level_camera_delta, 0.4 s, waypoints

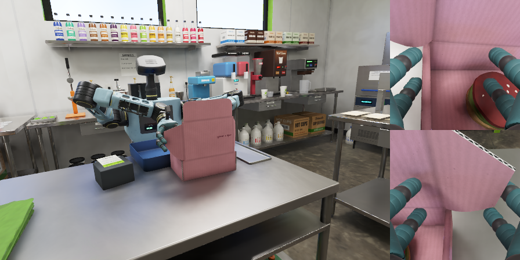R -82 244 808, 36 41 -84, -92 0 -40, 69, tips 19 -41 131, 19 44 131, -19 40 131, -19 -41 131. L 98 292 918, 14 41 -90, -94 -22 -25, 66, tips 19 41 132, 19 -41 131, -19 -45 131, -19 41 131. Base. Camera 390, -1 24 97, 100 5 0

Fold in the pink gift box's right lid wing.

R522499543500480500482t500500500i500492500m500500500r500500500 L500500500500500500501i500500500m500507500r500500500 B500500500
